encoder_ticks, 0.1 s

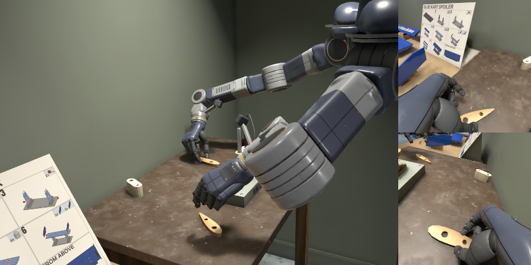R joints 39 68 -85 25 118 -83 -73, 548 -297 16, -34 20 -92, 52 86 0, 12, tips 16 26 124, 16 62 126, 7 44 69, -9 40 61, -20 38 55. L joints 53 70 -124 125 6 -80 143, 424 135 83, 32 -39 -86, -78 -63 0, 37, tips 15 -11 124, 15 -82 125, 7 -43 74, -10 -40 66, -21 -39 60. Torso joints 583. Base. Camera 242 918 509, 24 -92 -30, -97 -23 -6
2490,2821,1081,2335,3393,1108,1216,12,16,26,124,16,62,126,7,44,69,-9,40,61,-20,38,55,2651,2847,639,3476,2115,1140,3672,37,15,-11,124,15,-82,125,7,-43,74,-10,-40,66,-21,-39,60,583,0,0,2048

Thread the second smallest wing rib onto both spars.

2517,2840,1088,2388,3385,1100,1254,0,16,42,120,18,48,121,6,44,69,-10,40,61,-20,38,54,2651,2847,639,3476,2115,1140,3672,37,14,-11,124,15,-83,125,7,-43,74,-10,-40,66,-21,-39,60,583,0,0,2048
